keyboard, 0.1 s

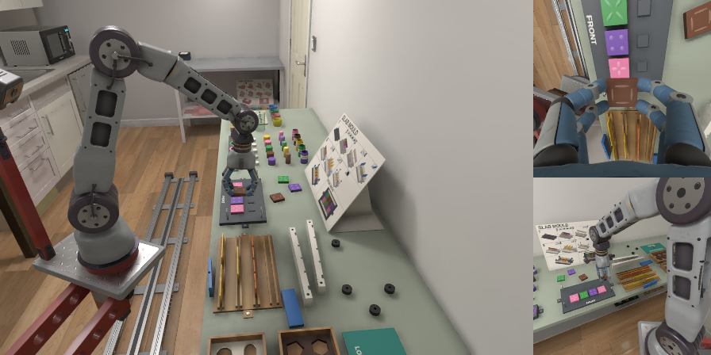R -97 594 945, -9 100 -1, 99 9 4, 40, tips 18 -27 146, 18 28 146, -18 28 146, -18 -28 146. Base. Camera 708, -1 50 86, 100 1 0

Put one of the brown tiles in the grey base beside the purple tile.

> d9 f11 w17 j1 x15
